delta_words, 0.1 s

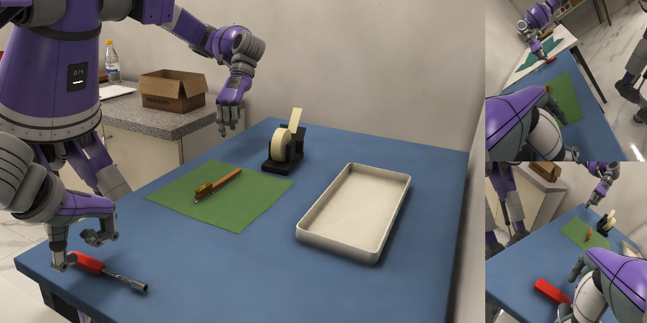R -235 364 454, 0 100 0, 47 0 88, 23, tips 16 21 107, 17 74 108, 6 44 74, -10 40 66. L -38 324 921, 0 100 0, 38 0 92, 24, tips 15 -19 124, 15 -74 125, 6 -44 74, -10 -40 66. Base. Camera 396, 0 42 91, 100 0 0

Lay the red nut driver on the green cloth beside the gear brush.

R right 1 down 3 open 1t500500500i500500500m500500500r500500500 L close 1t500500500i500500500m500500500r500500500 B500500500
